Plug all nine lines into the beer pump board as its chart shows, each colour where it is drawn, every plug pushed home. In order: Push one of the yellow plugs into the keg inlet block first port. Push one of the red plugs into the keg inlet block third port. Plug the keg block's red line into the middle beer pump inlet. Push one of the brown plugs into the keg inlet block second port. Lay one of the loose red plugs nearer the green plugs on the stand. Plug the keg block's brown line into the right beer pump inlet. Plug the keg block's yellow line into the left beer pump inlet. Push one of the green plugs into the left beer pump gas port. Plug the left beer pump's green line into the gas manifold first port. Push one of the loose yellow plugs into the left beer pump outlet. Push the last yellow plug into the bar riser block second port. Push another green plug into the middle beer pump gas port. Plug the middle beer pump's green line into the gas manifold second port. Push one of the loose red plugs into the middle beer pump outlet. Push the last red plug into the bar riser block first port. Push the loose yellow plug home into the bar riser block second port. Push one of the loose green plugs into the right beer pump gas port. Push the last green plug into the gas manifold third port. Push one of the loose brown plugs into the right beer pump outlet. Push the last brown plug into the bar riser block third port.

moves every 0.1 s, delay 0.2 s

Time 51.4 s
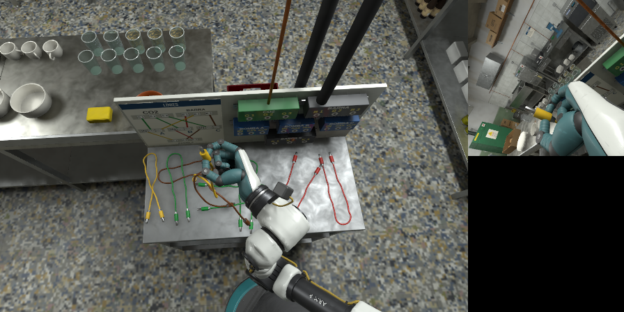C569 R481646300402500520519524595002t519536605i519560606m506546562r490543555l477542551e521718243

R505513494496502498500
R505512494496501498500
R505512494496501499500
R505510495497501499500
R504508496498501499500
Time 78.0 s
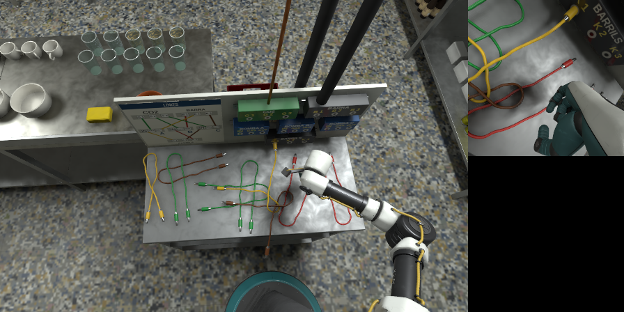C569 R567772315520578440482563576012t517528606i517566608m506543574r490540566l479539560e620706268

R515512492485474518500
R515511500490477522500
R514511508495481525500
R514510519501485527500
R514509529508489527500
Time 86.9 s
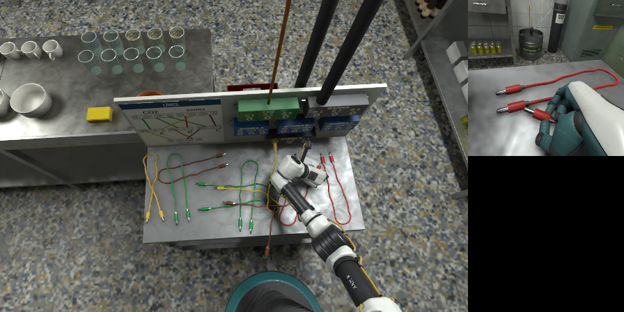C569 R585793343524588540586500449001t519535605i519559606m507543571r490540563l479539557e572730263

Rm500500497r500500497l500500498
hold
Rm500500497r500501497l500500498
hold
Rm500500497l500501498
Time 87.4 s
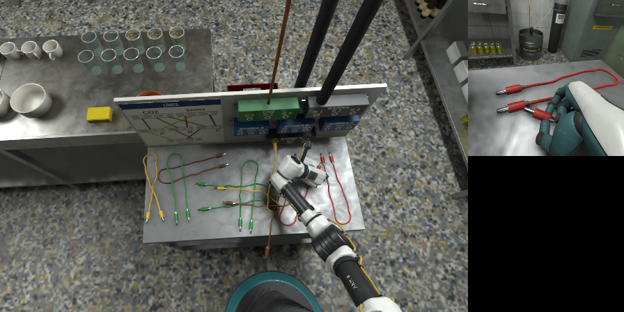C569 R585793343525588540586500449001t518535605i519559606m507543567r490540559l479539554e572730263

Rm500501498r499501499
hold
hold
R501485499501499499500m500501499r500501499l500501499
R502468501503498498500
R503453501508493495500t502519488i504481488r500501499
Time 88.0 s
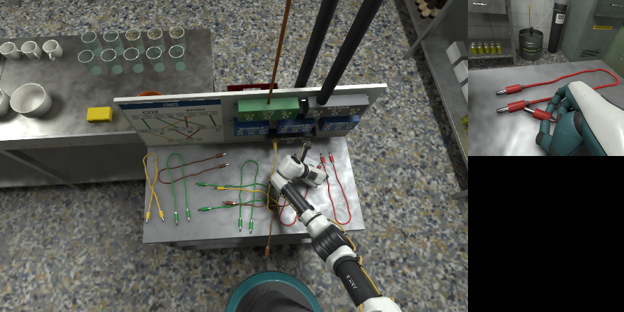C569 R585792343525588540586499449002t518535605i518559607m507545563r490542557l478540551e573731263

R504451497511489493500t502520487i504479487r500501499l500501500
R504450492515485491500
R505448489518482489500
R505446486520480487500i504479486
R504443485520481486500
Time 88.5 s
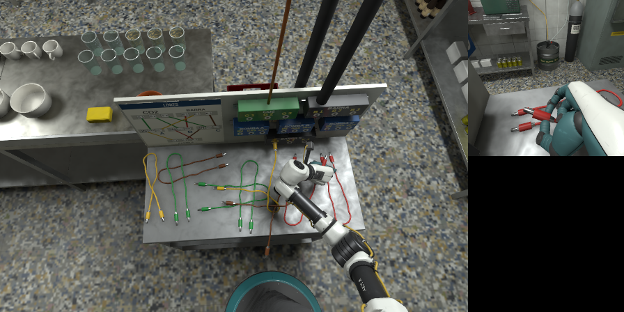C569 R587769343525575561594497466002t518535605i519559607m507545563r490543556l478542551e594734255

R502437487520482485500
R500433490521483484500
R497431493521485483500
R494430495522487482500
R491430498523491483500
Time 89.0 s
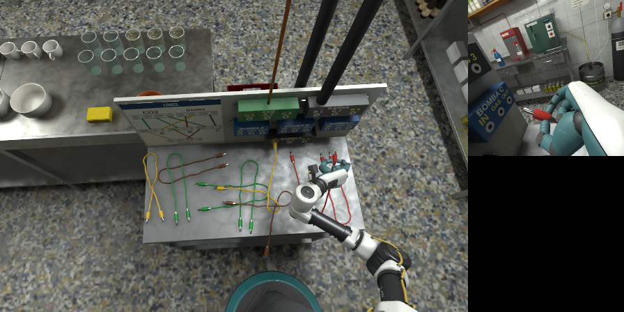C569 R588738338517544588598480491002t518535605i518559607m507545563r490543556l478542551e616728250

R489431500525494483500
R488433502526498484500
R489435503527501485500
R489435503528504487500
R488436502529506489500
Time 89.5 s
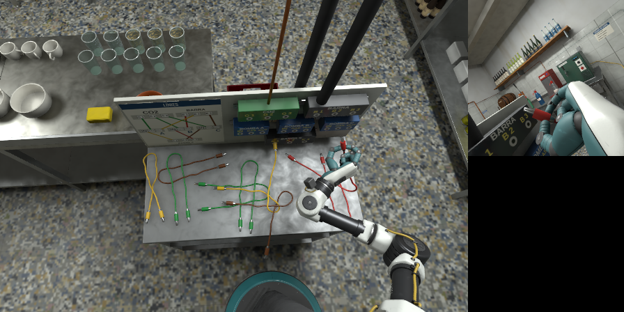C569 R583704339516501599590458486002t518535605i518559607m507545563r490543556l478542551e620719257

R488434500527509493500
R488432499524510497500
R491433497519508502500t503520488i505480487
R494440496513505506500
R498450494507502509500
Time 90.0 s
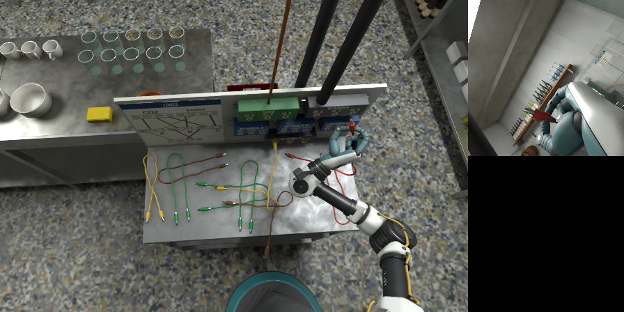C569 R579671339527461588582462457002t518535605i518559607m507545563r490543556l478542551e609716268

R500460494503500509500t502516491i504484490m500500499
R500467494501498509500t501511494i502487493r500501499l500501499
R501468495501497510500t501508496i502490495
R501468495500496511500t501509496
R501468495499496511500l501499501
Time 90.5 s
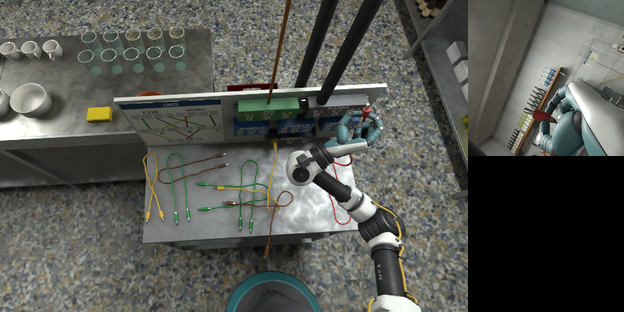C569 R579652337534460585587478455003t518534606i518559607m507545562r490544555l478543550e602712275

R503463495499495513500
R505457495499495516500
R507450495498495518500t501511494i502490494m500500501r500499501
R507447496498496520500t501514493i502487493
R507446497498497520500t502516491i503485491
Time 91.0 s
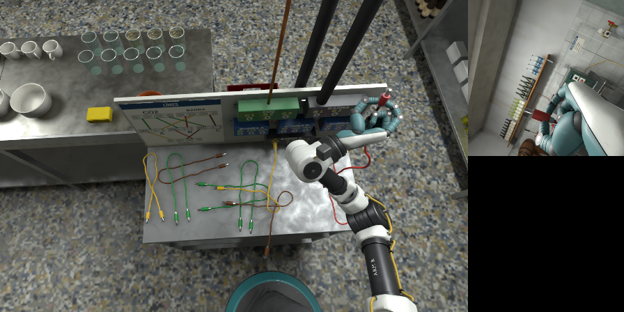C569 R582633335536470589593499462003t518534606i518559607m507545562r490543555l478542551e588706281

R505445498498498519500t502518490i503484490
R503445497498498517500t503520488i504482488
R500445494498498514500t503522487i504480486
R498448492498498511500
R499464493499499506500
